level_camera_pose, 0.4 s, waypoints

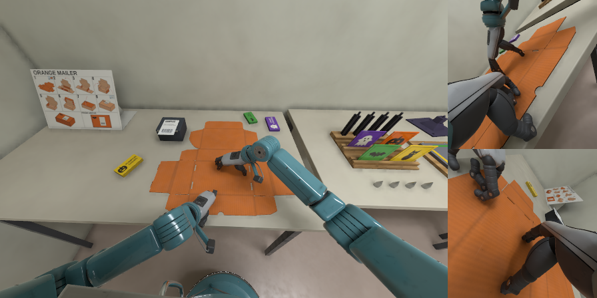R 30 524 368, 3 98 18, -95 -3 30, 96, tips 14 -12 122, 20 101 126, 5 105 126. L -53 540 204, 2 100 7, -36 7 -93, 30, tips 16 -16 107, 16 -78 107, 6 -44 74. Base. Head 5 47. Camera 538, 0 73 68, 100 0 0
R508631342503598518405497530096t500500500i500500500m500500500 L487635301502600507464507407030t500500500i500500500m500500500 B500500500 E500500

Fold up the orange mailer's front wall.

R508636341505599516405500531085t505505501i502488502m499500499 L487636303502600507465507407032t501502501
